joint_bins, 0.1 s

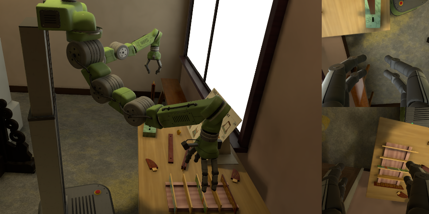R joints 52 43 20 53 103 166 -37, 426 -639 249, -4 2 -100, 4 100 2, 126, tips 18 -74 147, 18 74 147, -18 74 147, -18 -74 147. L joints 25 29 60 21 124 143 78, 580 427 268, 0 -1 -100, -93 36 0, 37, tips 18 27 146, 18 -27 147, -18 -27 147, -18 27 147. Torso joints 727. Base. Camera 14 -1265 842, 32 84 -43, 94 -32 8

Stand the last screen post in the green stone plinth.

128 128 128 128 128 128 129 255 128 128 128 128 128 128 128 128 128 128 128 128 128 129 126 128 129 127 129 76 128 128 128 128 128 128 128 128 128 128 128 128 128 121 142 128
